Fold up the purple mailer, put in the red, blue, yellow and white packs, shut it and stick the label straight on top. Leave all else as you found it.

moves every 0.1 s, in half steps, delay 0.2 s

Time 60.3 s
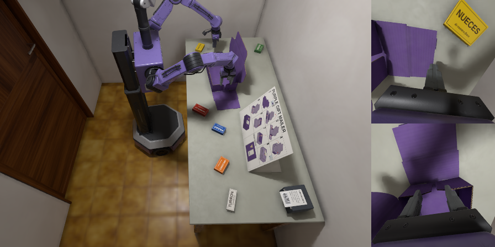C558 R566777506501600500401501487058e508686457 L552785614502600500495500600000e480688619

L503556497
L505536486
L507520482
L507508479
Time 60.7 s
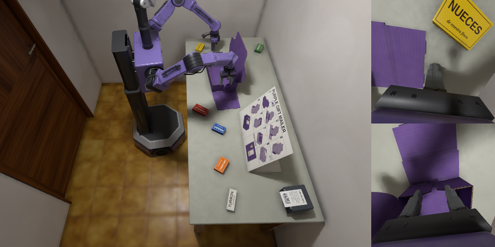C558 R566777506501600500401501487058e508686457 L551795617500600500496500600000e483692620

L507506479
hold
hold
hold
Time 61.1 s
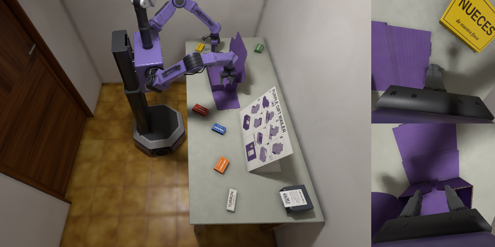C558 R566777506501600500401501487058e508686458 L551797614501600500496500600000e484692618

hold
L507504493
L508504491500500500500
L510500493501500487500
L510498493503500475500
